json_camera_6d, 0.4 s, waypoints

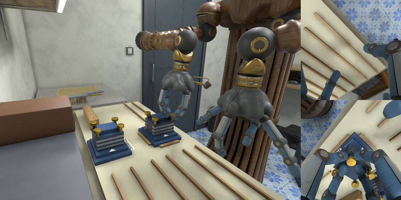R 90 54 704, -14 93 33, -88 4 -47, 28, tips 0 -24 179, 24 0 179, 0 24 179, -25 0 179. L 250 135 500, -2 95 31, 87 -13 47, 88, tips 0 54 179, 146 0 158, 0 -54 179, -146 0 157. Camera 391, 2 -95 -31
{"right": {"position": [0.090, 0.054, 0.704], "rotation": [0.454, 0.360, -0.815, -0.880, 0.040, -0.473], "gripper": 0.028, "thumb": [0.000, -0.024, 0.179], "index": [0.024, 0.000, 0.179], "middle": [0.000, 0.024, 0.179], "ring": [-0.025, 0.000, 0.179]}, "left": {"position": [0.250, 0.135, 0.500], "rotation": [-0.490, -0.280, 0.826, 0.871, -0.133, 0.472], "gripper": 0.088, "thumb": [0.000, 0.054, 0.179], "index": [0.146, 0.000, 0.158], "middle": [0.000, -0.054, 0.179], "ring": [-0.146, 0.000, 0.157]}}

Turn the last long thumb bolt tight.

{"right": {"position": [0.090, 0.056, 0.704], "rotation": [0.350, 0.359, -0.865, -0.927, -0.001, -0.375], "gripper": 0.005, "thumb": [0.000, -0.008, 0.170], "index": [0.001, 0.000, 0.166], "middle": [0.000, 0.000, 0.165], "ring": [-0.002, 0.000, 0.166]}, "left": {"position": [0.250, 0.135, 0.500], "rotation": [-0.490, -0.279, 0.826, 0.871, -0.133, 0.472], "gripper": 0.088, "thumb": [0.000, 0.055, 0.179], "index": [0.146, 0.000, 0.157], "middle": [0.000, -0.054, 0.179], "ring": [-0.146, 0.000, 0.158]}}
